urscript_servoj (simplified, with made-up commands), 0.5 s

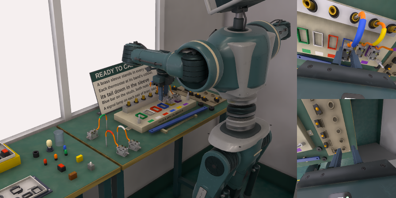R joints 68 83 -80 113 -97 80 -149, 370 -402 127, 0 -1 -100, 0 -100 1, 31. L joints 87 3 -108 80 -90 72 -102, 441 -48 80, 0 0 -100, 1 -100 0, 24. Torso joints 497. Base. Camera -692 1211 849, 64 -65 -42, -71 -70 0
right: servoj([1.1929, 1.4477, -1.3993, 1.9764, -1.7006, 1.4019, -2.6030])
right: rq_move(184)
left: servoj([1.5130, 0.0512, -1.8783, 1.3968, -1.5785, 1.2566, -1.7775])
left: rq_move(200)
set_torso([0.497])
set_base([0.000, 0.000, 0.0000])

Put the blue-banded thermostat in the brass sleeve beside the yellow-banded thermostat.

left: servoj([1.4904, 0.0472, -1.8921, 1.3840, -1.5957, 1.2384, -1.7794])
left: rq_move(220)
